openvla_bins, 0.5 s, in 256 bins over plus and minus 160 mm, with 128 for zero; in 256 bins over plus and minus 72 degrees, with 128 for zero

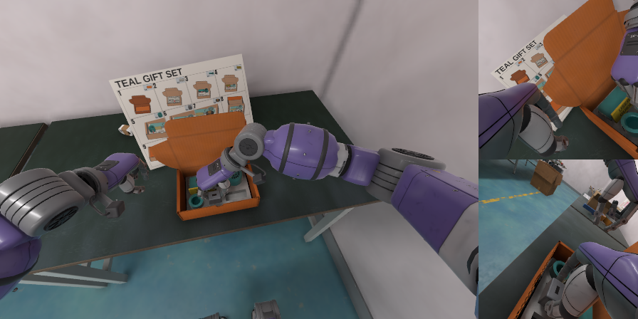R -74 105 549, -2 61 79, -97 17 -16, 19, tips 15 23 124, 16 69 125, 7 45 63, -10 43 55. L -247 59 473, 1 48 88, -6 88 -47, 6, tips 15 -32 124, 16 -63 125, 6 -43 74, -10 -40 66. Base. Head -11 53. Camera 557, 0 -60 -80

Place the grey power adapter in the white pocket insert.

129 130 130 128 128 128 10 128 128 128 128 128 128 128 128 128 128 128 128 128 128 128 128 128 128 16 128 128 128 128 128 128 128 128 128 128 128 128 128 128 128 128 128
